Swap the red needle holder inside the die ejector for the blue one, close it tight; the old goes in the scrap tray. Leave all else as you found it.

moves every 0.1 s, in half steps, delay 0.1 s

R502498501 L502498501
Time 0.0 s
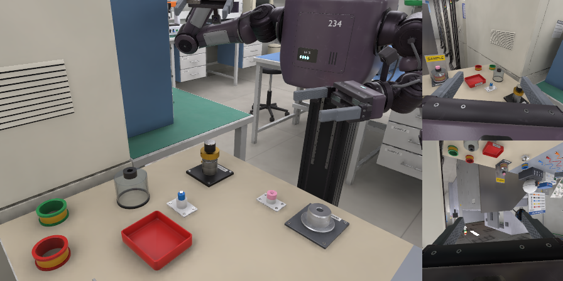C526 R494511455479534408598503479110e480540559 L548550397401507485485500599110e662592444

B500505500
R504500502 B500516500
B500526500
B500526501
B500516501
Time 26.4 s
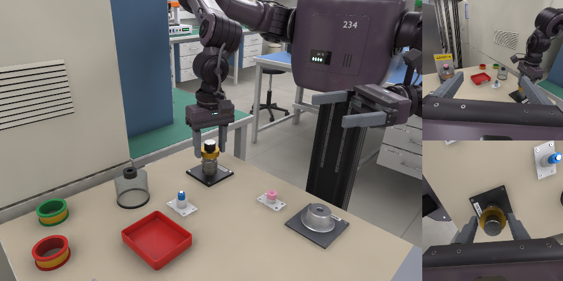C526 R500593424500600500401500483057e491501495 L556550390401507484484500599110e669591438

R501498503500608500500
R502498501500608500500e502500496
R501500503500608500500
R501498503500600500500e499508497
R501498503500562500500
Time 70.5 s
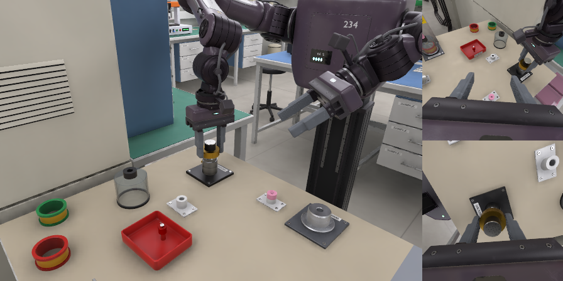C526 R500592423500600499410500457047e491500495 L537558391419559495494500600069e662543384

R496500507500574500500e502500496
R496500507500598500500e502502496
R496500507501606498500e499508497
R498500508501608498500e500504496
R498500508501608498500e499506497
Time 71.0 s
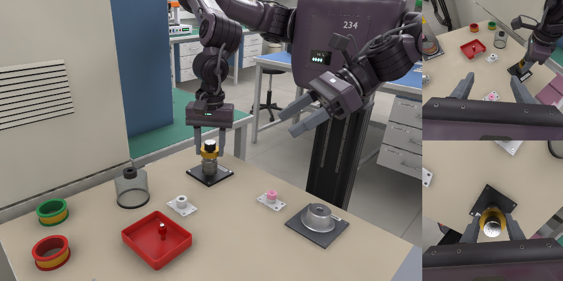C526 R500593423500600500406500535047e491501495 L537558391419559495494500600069e662543384

R499500506501590498500e496512498
R499500506500548500500
R499500506500514500500
hold
hold
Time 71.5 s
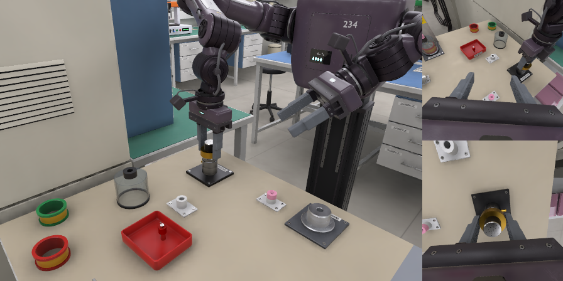C526 R500593424500600500437500578047e490502495 L537558392419559495494500600069e662543384

R500498504500500500500
hold
hold
hold
R501498503500500500500
hold
hold
hold
R501498503500500500510
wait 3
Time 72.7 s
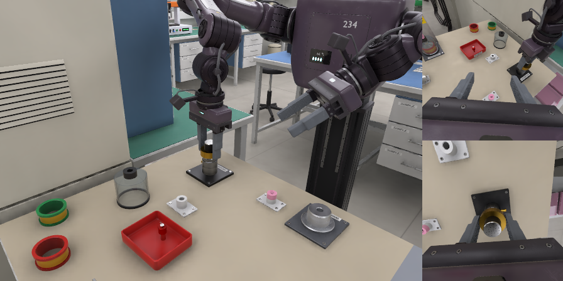C526 R500593424500600500438500578055e490502495 L537558392419559495494500600069e662543384

hold
hold
R501500503500494500500
R500500504500456500500
R500500504500414500500
R500500504500396500500e509480495
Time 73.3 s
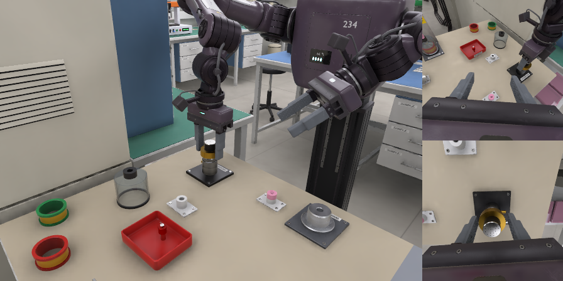C526 R500593424500600500416500554057e491501495 L537558392419559495494500600069e662543384

R501498503500392500500
R501498503500392500500e512478493
R501498503500392500500
R501498503500390500500e515476492
R501498503500392500500e510488494
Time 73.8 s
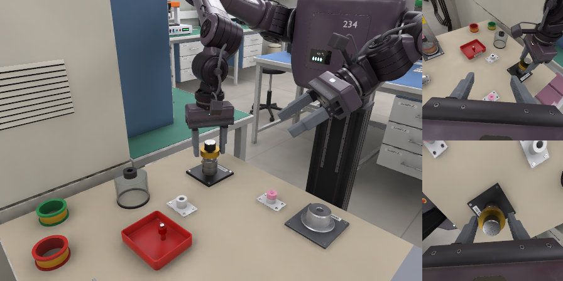C526 R500593424500600500411500455057e494494494 L537558392419559495494500600069e662543384

R501498503500392500500
R501500503500392500500e500504496
R499498502500392500500
R499500502500392500500e499504497
R501498503498392499500
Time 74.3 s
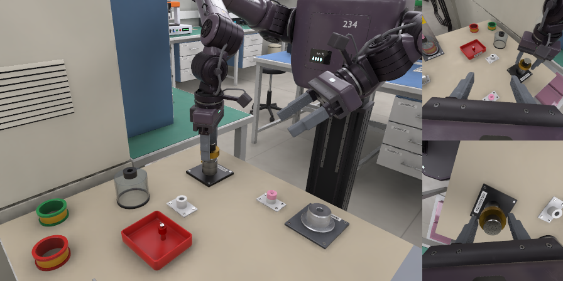C526 R500593424500600500503500400057e495494493 L537558392419559495494500600069e662543384

R501498503498396499500e499504497
R501498503499420502500
R501500503499448502500
R501500503500460500500e500506496
R501498503500464500500e495514497
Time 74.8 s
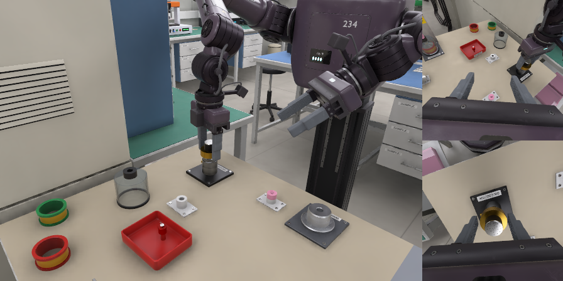C526 R500593424500600500558500418057e495493494 L537558392419559495494500600069e662543384

R499498502500466500500
R501500503500466500500
R501498503500464500500
R501498503500464500500
R501498503498464499500e502502496
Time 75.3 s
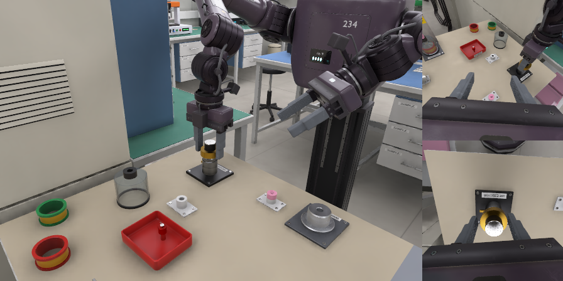C526 R500593424500600500582500442057e495493493 L537558392419559495494500600069e662543384

R501498503498464499500e496510498
R501498503500466500500
R499500502500462500500
R501500503499436502500e500504496
R502498501499410502500
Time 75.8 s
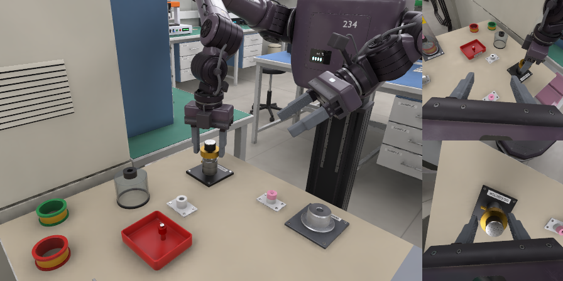C526 R500593424500600500598500482057e494493494 L537558392419559495494500600069e662543384

R501498503500396500500e500506496
R501498503500392500500
R499500502500392500500e500504496
R501498503500392500500e497508496
R501500503500392500500
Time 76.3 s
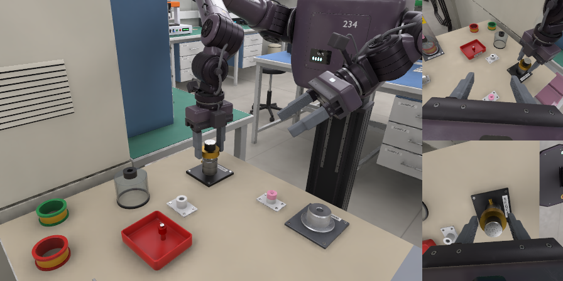C526 R500593424500600500567500574057e494494494 L537558392419559495494500600069e662543384

R501500503500392500500e508492493
R501498503500390500500
R501498503500396500500
R501498503500434500500
R501498503500476500500
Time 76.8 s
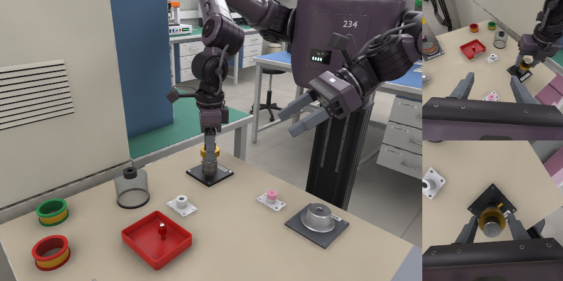C526 R500593424500600500483500599057e497489493 L537558392419559495494500600069e662543384

hold
R499498502498500499478
hold
hold
hold
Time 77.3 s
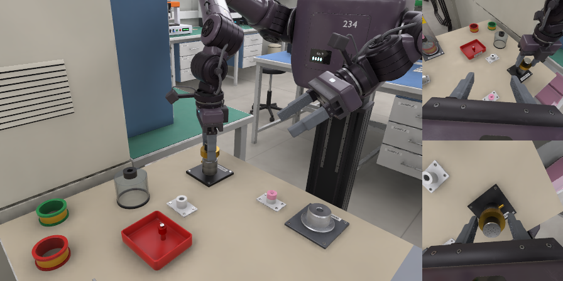C526 R500593424500600499481501598051e497489493 L537558392419559495494500600069e662543384

hold
hold
R502500505502506501500
R502500505502542501500
R502500505500586500500
R502500505501606498500
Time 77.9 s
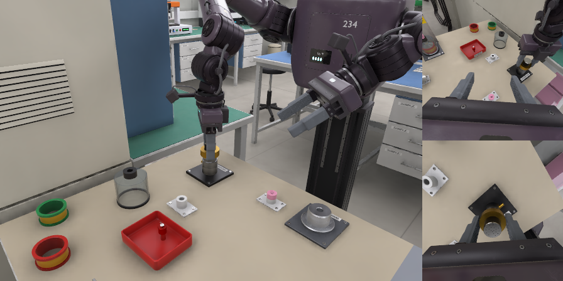C526 R500593424500600499514501599047e495492494 L537558392419559495494500600069e662543384

R501500503501610498500
R501500503501610498500
R501500503501610498500e493522496
R501500503501610498500
R499500502501606498500
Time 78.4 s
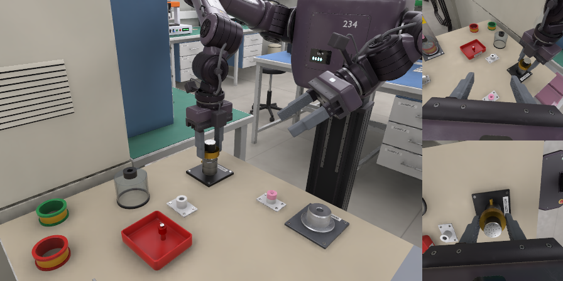C526 R500593424500600500588501547047e492498495 L537558392419559495494500600069e662543384

R499500502501582498500
R497500501498554499500
R497500501498540499500
R497500501500538500500
R497500501500536500500e503498495
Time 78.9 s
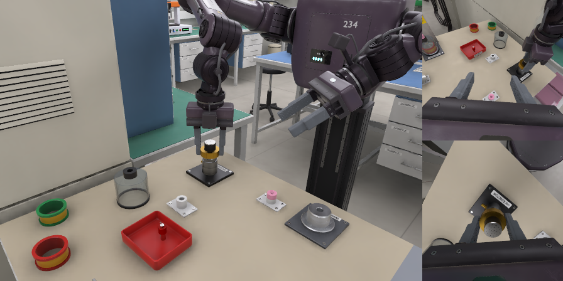C526 R500593424500600500599500483047e491502495 L537558392419559495494500600069e662543384

R497500501498536499500e505492494
R499500502500488500500e499506497
hold
hold
hold
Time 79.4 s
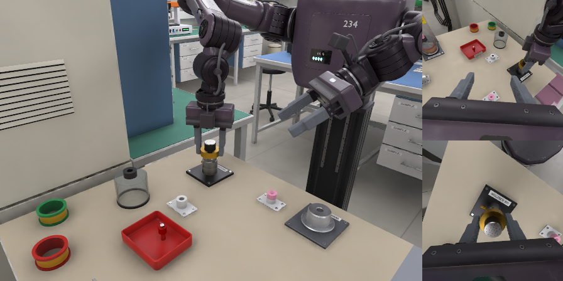C526 R500593424500600500598500481047e490502495 L537558392419559495494500600069e662543384

hold
R497500501500514500500e504496496
R497500501500534500500e508490493
R497500501500566500500
R497500501500596500500e503498495
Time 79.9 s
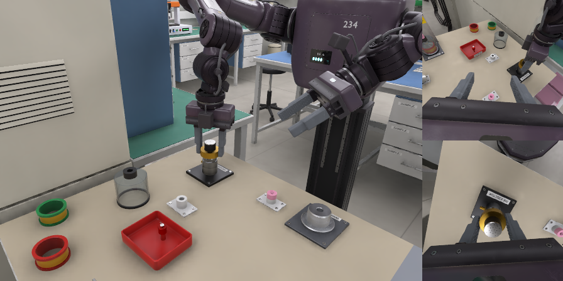C526 R501593424500600500590500455047e491501494 L537558392419559495494500600069e662543384

R496500500499608502500e503498495
R496500500499610502500e502500496
R496500500499612502500e502500496
R495500502499612502500e504496497
R495500502499610502500
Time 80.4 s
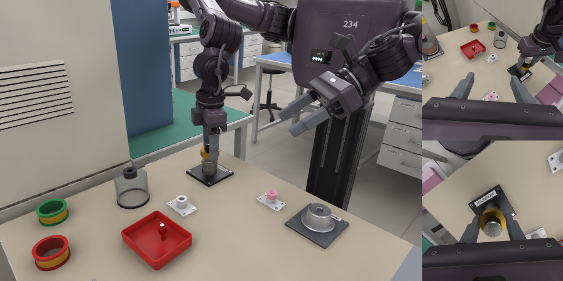C526 R501593424500600500507500400047e491500494 L537558392419559495494500600069e662543384

R494500504499610502500e502500496
R494500504499610502500
R496500504499612502500e503498495
R496500504500612500500
R496500504500610500500e503500495
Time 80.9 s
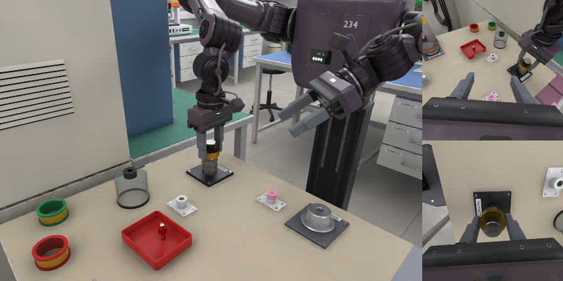C526 R501593423500600500417500444047e491501494 L537558391419559495494500600069e662543384

R496500507502610501500e503500495
R496500507502610501500e503500495
R496500507500610500500e502500496
R498500508500612500500e499508497
R499500506500610500500
